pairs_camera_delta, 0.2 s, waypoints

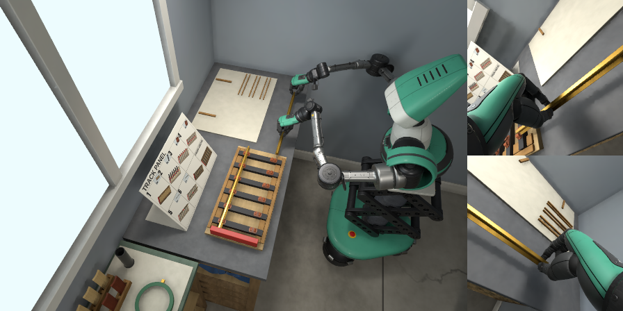R 340 -348 1737, -3 50 87, -96 -27 12, 0, tips 14 39 124, 16 56 125, 6 45 63, -10 43 56, -22 42 51. L 244 -111 1560, -12 73 67, 95 28 -12, 0, tips 15 -35 124, 16 -53 126, 6 -45 62, -10 -43 56, -22 -42 50. Base. Camera 2046, 0 -60 -80

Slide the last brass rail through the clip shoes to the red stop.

R: position x=-13 y=+15 z=+4 rotation rx=-0.7 ry=-0.4 rz=-0.3 grip=+1 thumb thumb_x=+2 thumb_y=+14 thumb_z=-5 index index_x=+2 index_y=-13 index_z=-5 middle middle_x=+0 middle_y=+0 middle_z=+0 ring ring_x=+0 ring_y=-1 ring_z=+0 little little_x=+1 little_y=+0 little_z=+0 | L: position x=-10 y=+12 z=-1 rotation rx=-0.9 ry=-0.7 rz=-0.1 thumb thumb_x=+1 thumb_y=-14 thumb_z=-5 index index_x=+3 index_y=+15 index_z=-6 middle middle_x=+0 middle_y=+0 middle_z=+0 ring ring_x=+0 ring_y=+0 ring_z=+0 little little_x=+0 little_y=+0 little_z=+0 | base forward=+0 left=+0 turn_left=+0.0
